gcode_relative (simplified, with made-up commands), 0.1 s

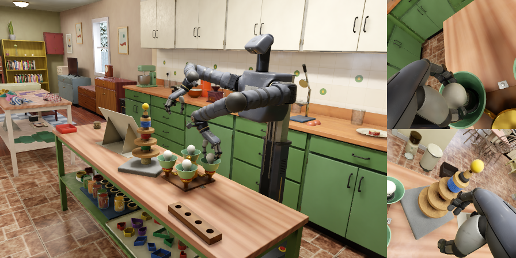R 497 -189 331, 0 0 -100, 99 -10 0, 55, tips 14 12 124, 24 82 125, 6 82 125, -10 40 66, -22 39 60. L 406 90 139, 1 0 -100, 49 -87 0, 45, tips 18 -16 124, 24 -76 126, 7 -76 126, -9 -41 57, -22 -40 52. Base. Camera 1110 1330 663, -42 -87 -26, -90 43 3

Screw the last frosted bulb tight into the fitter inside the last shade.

T1 G91 G1 X0.0 Y0.0 Z0.0 A0.0 B0.0 C0.0 S55.1
T2 G91 G1 X0.8 Y0.2 Z-0.2 A0.0 B-0.1 C1.8 S54.9
T2 M100 (thumb) -0.1 3.1 0.0
T2 M100 (index) 0.0 -4.9 0.0
T2 M100 (middle) 0.3 -3.8 0.0
T2 M100 (ring) 0.0 1.0 2.1
T2 M100 (little) 0.1 0.1 1.6
